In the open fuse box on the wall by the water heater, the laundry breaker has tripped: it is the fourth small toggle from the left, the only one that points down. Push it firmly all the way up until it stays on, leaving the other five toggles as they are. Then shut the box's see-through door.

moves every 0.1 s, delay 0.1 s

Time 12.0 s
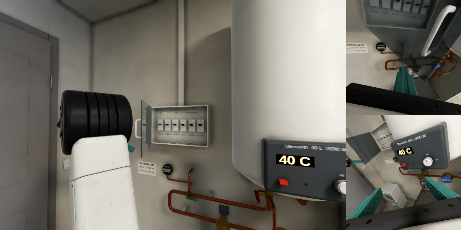C497 R597531309468532589594519527110e539508213 L458531424564550559568500427000e469496316

L520499498
L521499499
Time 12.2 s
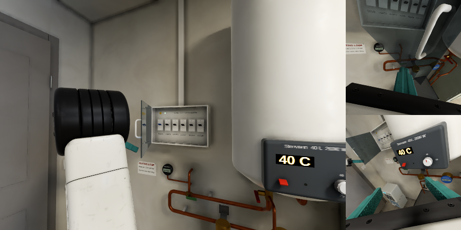C497 R597531309468532589594519527110e539508213 L463531424564550559568500427000e469495313

L521499500
L524499501
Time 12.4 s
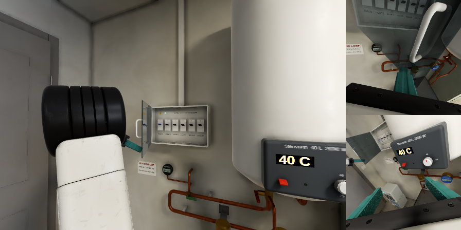C497 R597531309468532589594519527110e539508213 L468531425563550559568500427000e469494310

L526499501499499500500
L531499503
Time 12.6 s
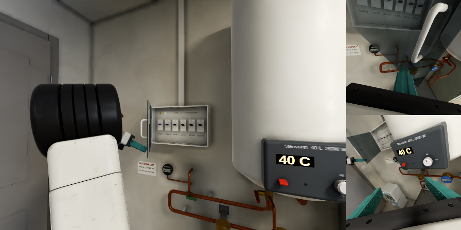C497 R597531309468533589594519527110e539508213 L473531425563550559568500427000e469494307

L535498505
L539499508500500501500
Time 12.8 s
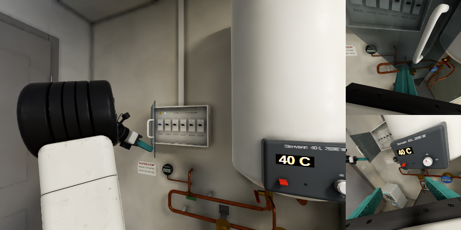C497 R597531309468532589594519527110e539508213 L480531426563551559568499427000e469494305

L542499512
L544499515500499501500
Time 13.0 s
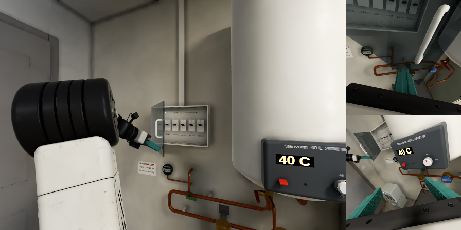C497 R597531309468532589594519527110e539508213 L490531429563551559568500427000e469494304

L544499518
L543498521499499500500
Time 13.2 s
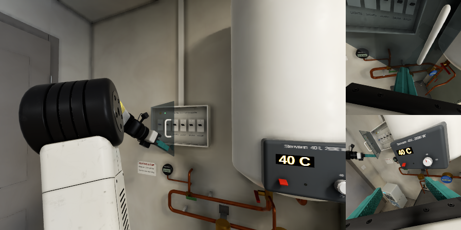C497 R597531309468532589594519527110e539508213 L500531433562552559569500427000e470494305

L541499524
L539499526
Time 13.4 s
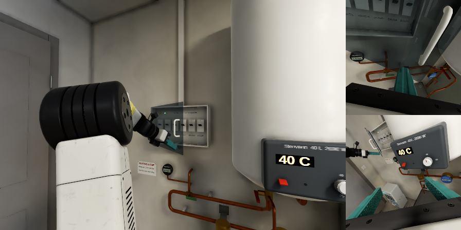C497 R597531309468532589594519527110e539508213 L509531438562553559569499428000e473494309

L537499528500500501500
L534499530500499501500
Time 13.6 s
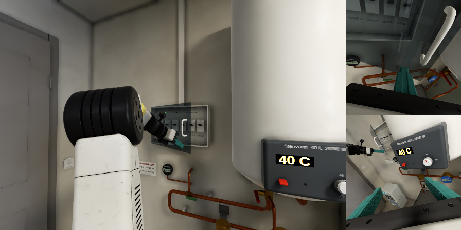C497 R597531309468532589594519527110e539508213 L518531444561553558569499428000e476494315

L531499531
L527498530
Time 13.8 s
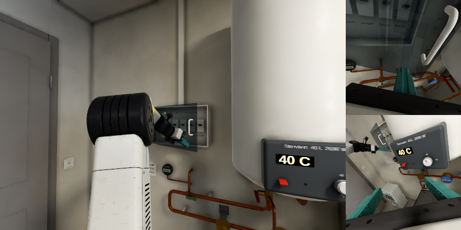C497 R597531308468532589594519527110e538508213 L526531451560554559570500428000e480496322

L523499529500499500500
L520499527
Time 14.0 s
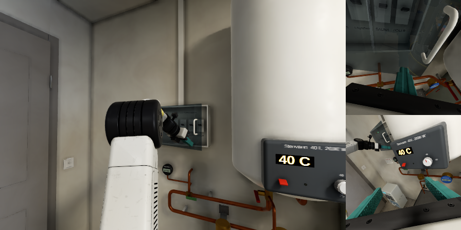C497 R597531308468532589594519527110e538508213 L531531458560554559570499428000e485498329

L517499525
L514499523500500500500
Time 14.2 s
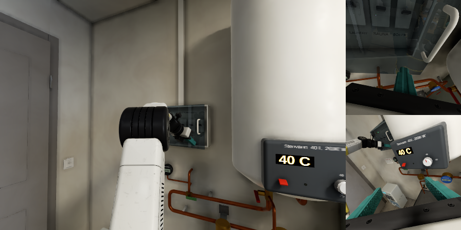C497 R597531308468532589594519527110e538508213 L536531465560555559570500429000e488500335

L511499521
L509499518
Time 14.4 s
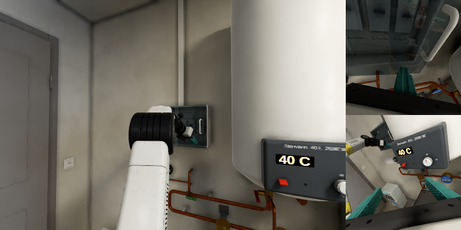C497 R597531308468532589594519527110e538508213 L539531470560555558570499429000e492503341

L507499515
L506499512
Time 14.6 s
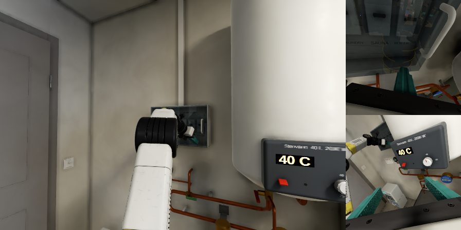C497 R597531308468532589594519527110e538508213 L541531474560555558570499429000e494506346

L504499509500499501500
L502499505
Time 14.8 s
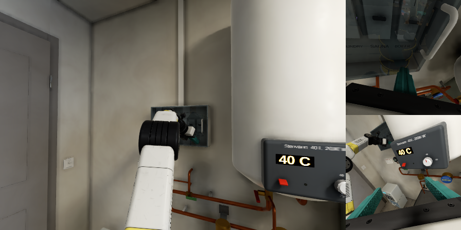C497 R597531308468532589594519527110e538508213 L542531476560555558570499429000e495509350

hold
L500499502501500499500
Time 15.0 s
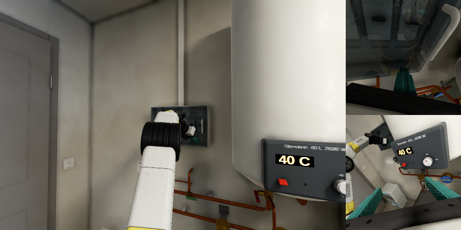C497 R597531308468532589594519527110e538508213 L542531477559556558571500429000e496510351

hold
hold
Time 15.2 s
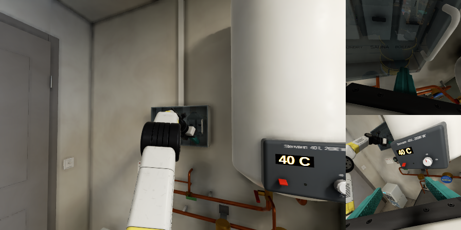C497 R597531309468532589594519527110e539508213 L542531477559556558570499429000e496510351

L494497496
L486495488501499500540
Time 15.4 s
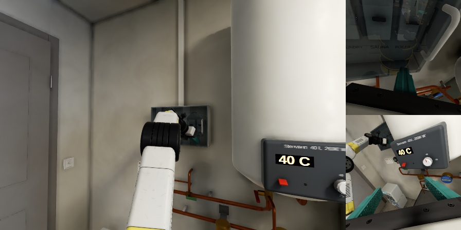C497 R597531309468532589594519527110e539508213 L542531477559556558570499429000e496510351

L477492479501499500540
L473491472500500500540
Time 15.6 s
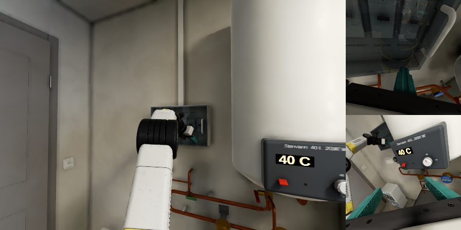C497 R597531308468533589594519527110e538508213 L538530474559555559571500429000e494507348

L472491471500500500540
L473492472500500500540
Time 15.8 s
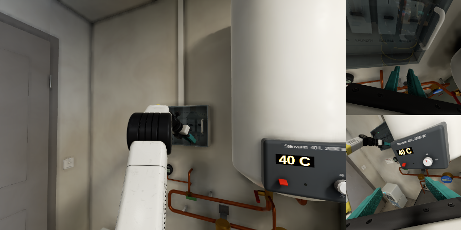C497 R597531308468532589594519527110e538508213 L532528468559555559571500429031e490503342

L478493476500501500540
L483495482500501500540
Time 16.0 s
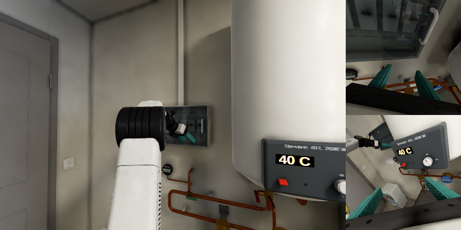C497 R597531308468532589594519527110e538508213 L526526462559555559571500429070e487500335

L491498490499500500530
hold
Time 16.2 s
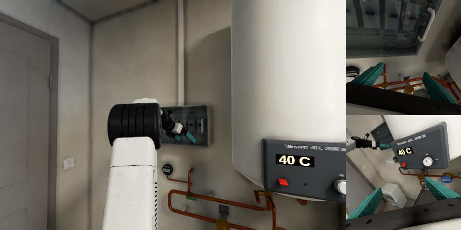C497 R597531308468532589594519527110e539508213 L523526459560555559570500429109e484499332

hold
hold
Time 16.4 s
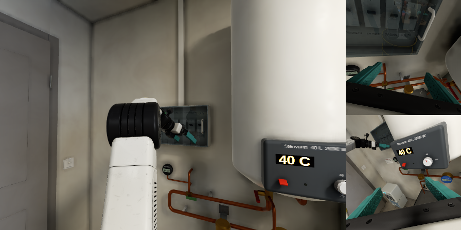C497 R597531308468532589594519527110e538508213 L523526459559555559571499429110e484498331

hold
hold
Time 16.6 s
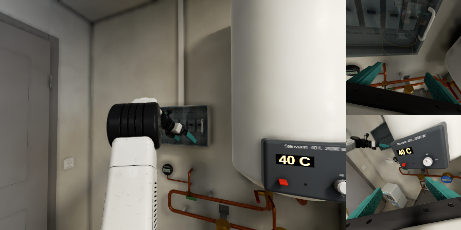C497 R597531308468532589594519527110e538508213 L523526459559555559571499429110e484499331

hold
hold
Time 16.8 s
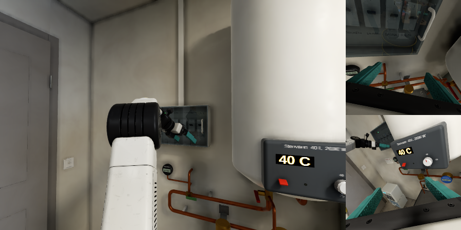C497 R597531308468532589594519527110e538508213 L523526459559555559571499429110e484499331

hold
hold
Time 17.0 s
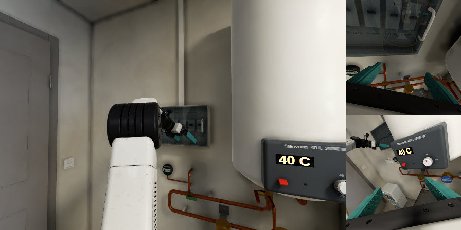C497 R597531308468532589594519527110e538508213 L523526459559555559571499429110e484499331

hold
hold
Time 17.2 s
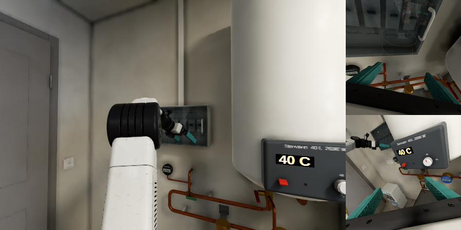C497 R597531308468532589594519527110e538508213 L523526459559555559571499429110e484499331

done
